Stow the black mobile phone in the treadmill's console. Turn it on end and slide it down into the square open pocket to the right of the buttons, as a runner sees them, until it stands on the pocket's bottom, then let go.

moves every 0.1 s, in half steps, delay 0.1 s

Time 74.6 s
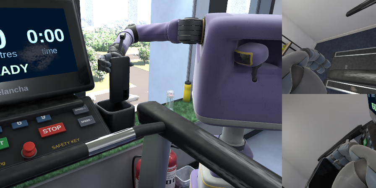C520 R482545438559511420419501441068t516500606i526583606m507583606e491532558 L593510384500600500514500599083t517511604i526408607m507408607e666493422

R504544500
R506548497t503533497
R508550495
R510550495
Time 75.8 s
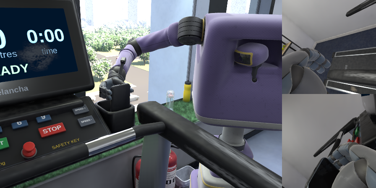C520 R482567437559511420419501441068t517499606i526583606m507583606e493548555 L593510384500600500514499599083t517511604i526408607m507408607e666493422

R502502504
R502502504
R502502502
R502504502
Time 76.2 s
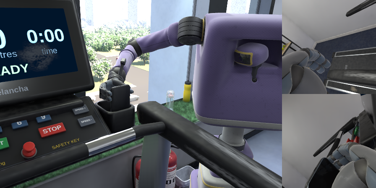C520 R482568437559511420419501441068t517499606i526583606m507583606e494549556 L593510384500600500514499599083t517511604i526408607m507408607e666493422

R502502502
R502496502
hold
R502496502
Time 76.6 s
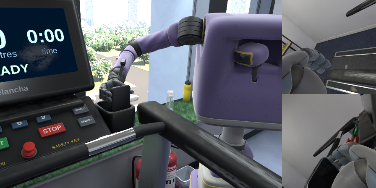C520 R482568437559511420419501441068t518499606i526583606m507583606e494549555 L593510384500600500514500599083t517511604i526408607m507408607e666493422

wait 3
Rt500527499i500480499m500489500
Rt500510501i500492500m500496500
Rt500499500i500501500m500501500
Rt500497500i500503500m500503500
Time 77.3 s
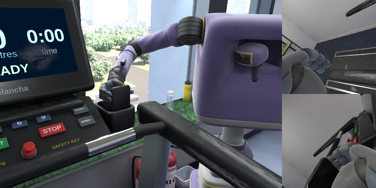C520 R482568437559511420419501441069t518498606i526583606m507583606e494549555 L593510384500600500514499599083t517511604i526408607m507408607e666493422

Rt501496500i500505500m500505500
Rt500491498i500509500m500509500
Ri500507500m500507500
hold
